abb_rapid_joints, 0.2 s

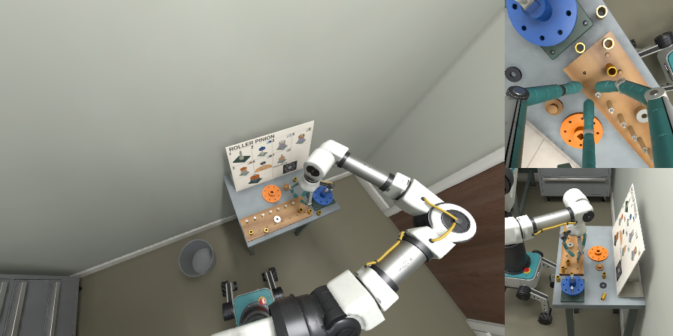R joints -35 112 49 111 -76 87 97, 472 -322 895, 0 -1 -100, -48 88 -1, 20, tips 0 -17 200, 14 8 200, -14 8 199. Torso joints 218. Base. Camera 195 -26 1723, 50 -12 -86, -24 -97 0
MoveAbsJ [-34.9,111.7,48.7,110.8,-76.0,86.7,97.4], vmax, fine, tool0;
g_MoveTo 20.3;
Set_thumb [0.0,-16.7,199.8];
Set_index [14.2,8.4,199.9];
Set_middle [-14.2,8.0,199.5];
Set_torso [217.6];
Set_base [0.0,0.0,0.0];

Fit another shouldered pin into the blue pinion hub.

MoveAbsJ [-37.4,114.3,47.9,113.0,-76.3,82.0,101.2], vmax, fine, tool0;
g_MoveTo 20.0;
Set_thumb [0.0,-16.1,199.6];
Set_index [14.2,8.3,199.9];
Set_middle [-14.2,7.9,199.5];
